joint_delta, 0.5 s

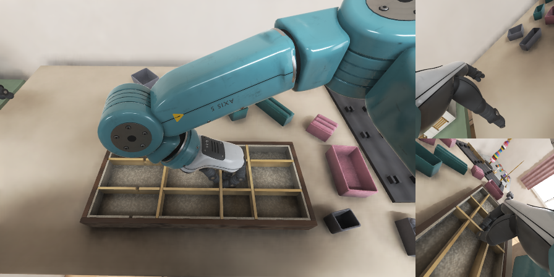R joints 114 -6 -102 102 -71 114 15, 366 -27 36, -4 -6 -100, 4 -100 6, 0, tips 16 38 124, 21 53 125, 4 53 126. L joints 15 71 29 125 72 -91 24, 456 427 126, 0 0 -100, -100 0 0, 96, tips 15 12 123, 21 -106 124, 4 -106 125. Torso joints 173. Base. Head 0 54. Camera 202 0 395, 59 0 -81, 0 -100 0

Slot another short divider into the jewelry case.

R508499509497509507499509t500495500i501506500m500506500 L500500501500500499500500 B500500500
